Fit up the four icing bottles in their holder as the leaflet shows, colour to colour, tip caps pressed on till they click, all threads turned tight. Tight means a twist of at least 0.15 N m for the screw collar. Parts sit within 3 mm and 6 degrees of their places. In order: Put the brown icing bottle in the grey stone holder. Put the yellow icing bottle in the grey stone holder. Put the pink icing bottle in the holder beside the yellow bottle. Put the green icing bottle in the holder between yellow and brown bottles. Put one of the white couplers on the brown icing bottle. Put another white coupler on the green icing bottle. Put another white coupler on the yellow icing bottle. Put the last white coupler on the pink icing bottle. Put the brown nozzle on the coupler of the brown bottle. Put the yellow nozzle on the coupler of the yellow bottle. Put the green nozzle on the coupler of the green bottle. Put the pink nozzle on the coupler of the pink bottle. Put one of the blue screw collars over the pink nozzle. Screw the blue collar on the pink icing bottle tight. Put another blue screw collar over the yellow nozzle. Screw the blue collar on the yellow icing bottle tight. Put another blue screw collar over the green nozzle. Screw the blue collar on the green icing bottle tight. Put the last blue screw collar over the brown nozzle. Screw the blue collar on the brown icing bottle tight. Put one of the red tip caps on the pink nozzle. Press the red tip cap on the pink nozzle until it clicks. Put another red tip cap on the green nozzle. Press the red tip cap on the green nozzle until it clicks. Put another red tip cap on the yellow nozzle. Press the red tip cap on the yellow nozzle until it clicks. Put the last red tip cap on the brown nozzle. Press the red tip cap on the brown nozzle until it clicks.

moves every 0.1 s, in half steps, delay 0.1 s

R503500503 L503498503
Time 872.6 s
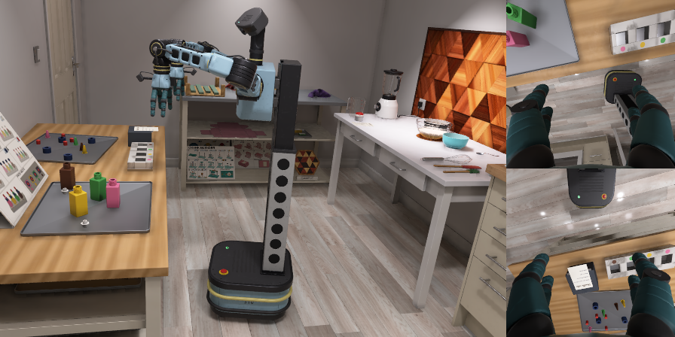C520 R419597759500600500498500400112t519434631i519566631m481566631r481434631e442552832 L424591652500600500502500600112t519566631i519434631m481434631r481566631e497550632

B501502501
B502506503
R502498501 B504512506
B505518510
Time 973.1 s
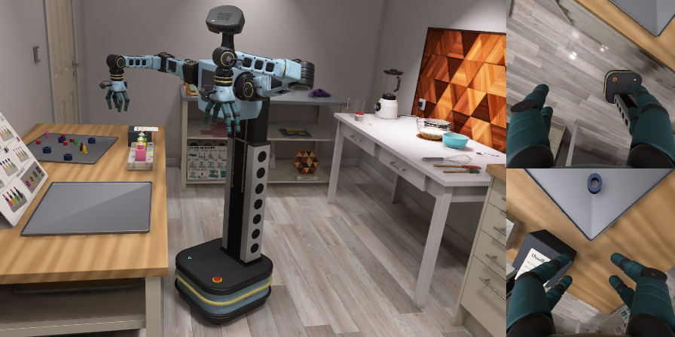C520 R343622778501600501421500561055t518464631i519535631m481536630r481464631e390571838 L482591611500600500434500576112t519566631i519434631m481434631r481566631e549550644

R433562350497458501500e408532367
R434562353499460502500
R439556363499464504500
R445550377498470506500
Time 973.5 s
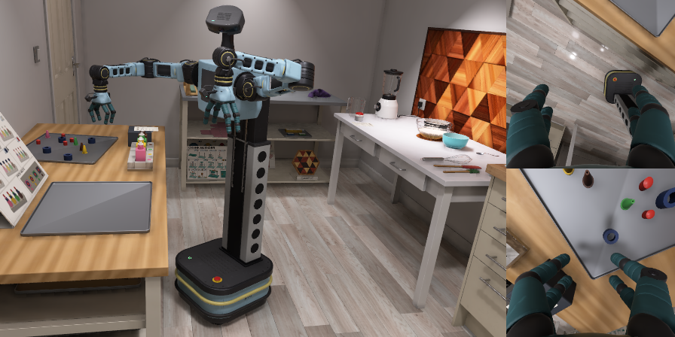C520 R332633754502600500409502541055t518464631i519536631m481536630r481464631e373577817 L482591611500600500434500576112t519566631i519434631m481434631r481566631e550550644

R454544395498478506500
R462542414499484504500
R473538439499488504500
R482534458
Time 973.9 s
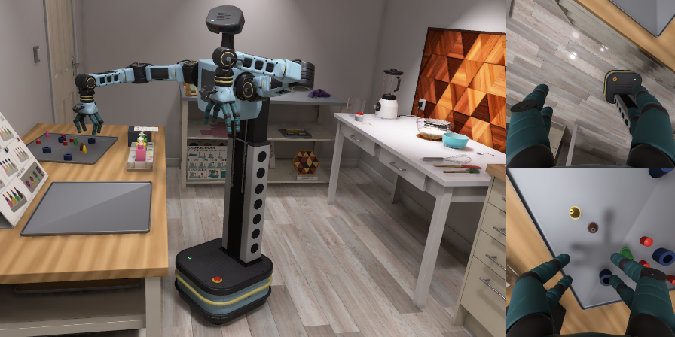C520 R323641735501600501404501527055t518464631i519536631m481536630r481464631e367581797 L482591610500600500434500575112t519566631i519434631m481434631r481566631e550550644

R490524480
R494514492499498502500
hold
hold
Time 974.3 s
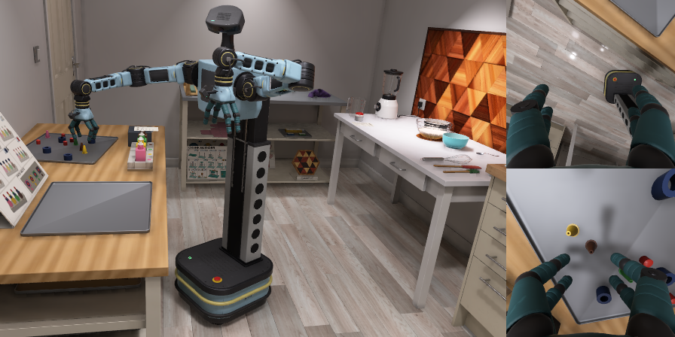C520 R321646729500600501403500524055t518464631i519536631m481536630r481464631e367583790 L482591610500600500434500575112t519566631i519434631m481434631r481566631e550550644

hold
R500520500t500506500i500494500m500494500r500506500
R501540498t500512500i500488500m500488500r500512500
R501554498t500512500i500488500
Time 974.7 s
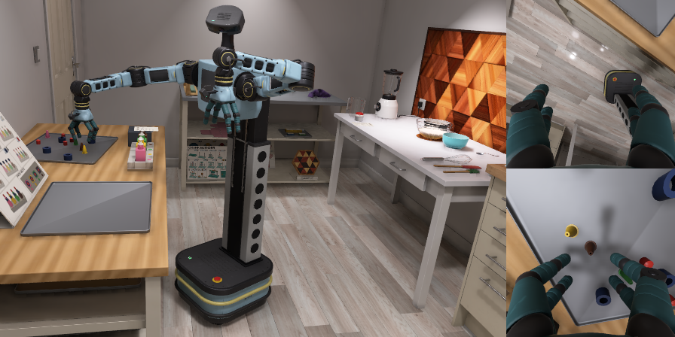C520 R320647729500600501403500524051t518467631i519534631m481534631r481466631e367583790 L482591610500600500434500575112t519566631i519434631m481434631r481566631e550550644

R500552500t500512500i500488500m500488500r500512500
R499540502t500511500i500488500m500489500r500512500
R501526503t500511500i500488500m500489500r500512500
Rt500501500i500497499m500498500r500502500
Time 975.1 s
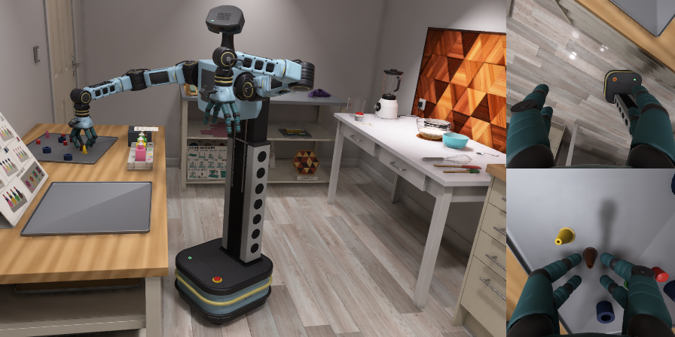C520 R320656729500600501403500524021t518482631i519519631m481520631r481480631e368587787 L482591610500600500434500575112t519566631i519434631m481434631r481566631e550550644

R502504501t500504498i500492497m500493498r500507497
Rt501507497i500488495m500489496r500511496
Rt500509497i500487495m500487495r500513495
R501500503m500491497r500509497
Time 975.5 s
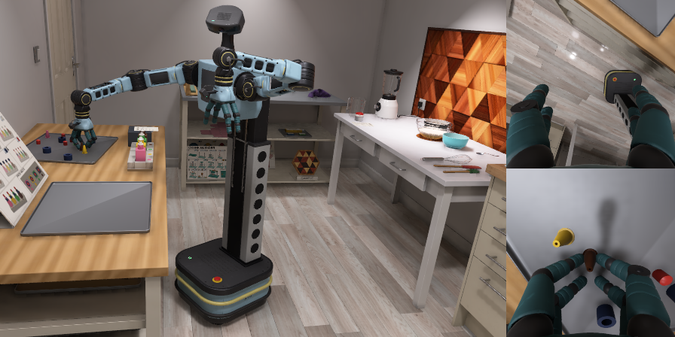C520 R320657729500600501403500524013t518485630i519514630m481511629r481489629e368588787 L482591610500600500434500575112t519566631i519434631m481434631r481566631e550550644

R501494503
R501470503t500507498e498480506
R508440502498496499500
R538414506498478499500
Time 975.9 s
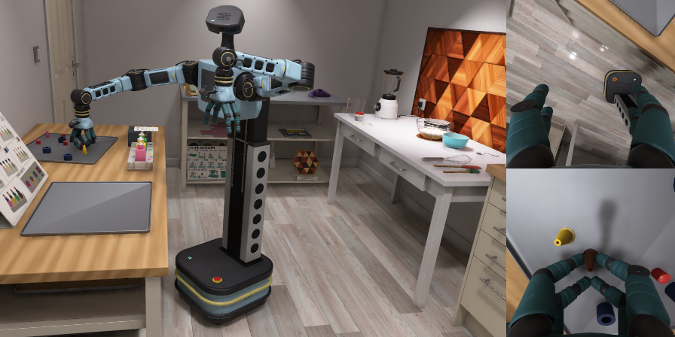C520 R320655729500600500403500524013t518485630i519514630m481507627r481493627e368587788 L482591610500600500434500575112t519566631i519434631m481434631r481566631e550550644

R575406509498456499500
R613412513500426500500
R636426516500404500500
R644438517503388499500
